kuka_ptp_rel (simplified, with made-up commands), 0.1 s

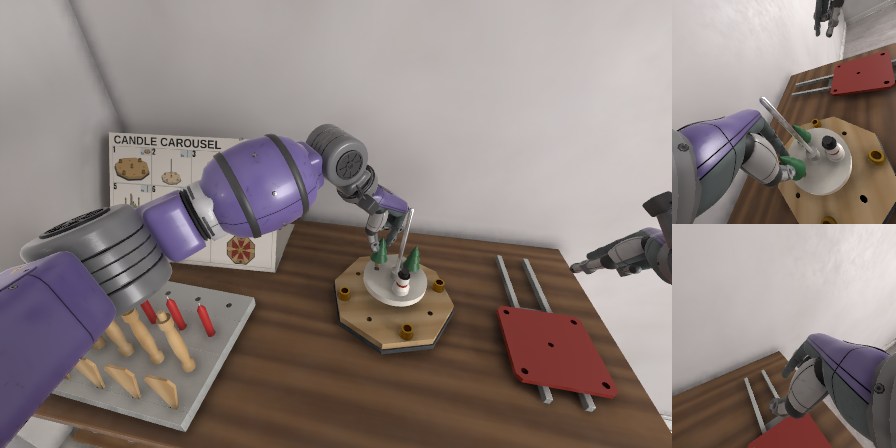R joints 131 72 -117 108 -139 47 -59, 598 -339 973, 44 39 -81, 66 -75 0, 22, tips 15 21 125, 15 73 126, 6 43 74, -10 40 66. L joints 101 20 -69 75 68 -65 1, 624 -4 946, 1 5 -100, -66 75 3, 4, tips 15 -34 124, 16 -60 125, 7 -45 63, -10 -43 56. Torso joints 417. Base. Head 9 36. Camera 178 14 1313, 80 12 -59, 15 -99 0

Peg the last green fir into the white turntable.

L: GRIP(0.0)
L: SET_thumb({thumb_x 1.1, thumb_y 0.3, thumb_z 0.9})
L: SET_index({index_x -1.1, index_y -0.7, index_z 0.8})
